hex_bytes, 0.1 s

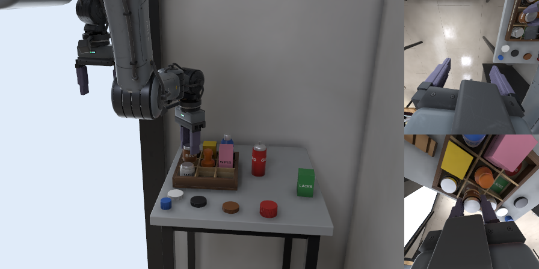R -38 467 1125, 0 100 0, 57 0 -82, 42. L -270 267 1038, 0 100 0, 96 0 -28, 94. Base. Camera 555, 0 35 94, 100 0 0

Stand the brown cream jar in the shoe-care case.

80380383C8048137F19EC800800800800800800000800800800
